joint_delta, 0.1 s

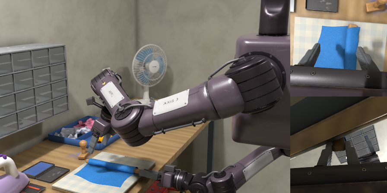R joints -16 10 -50 91 55 15 29, 450 -63 850, 100 -4 0, 4 94 33, 27. L joints 65 3 -58 64 -82 -54 -52, 616 -25 944, 42 -2 -91, -4 -100 0, 77. Torso joints 757. Base. Camera 3 944 1405, 39 -89 -24, -92 -40 -1

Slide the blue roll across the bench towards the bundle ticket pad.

R510504486493513490422494 B500500500
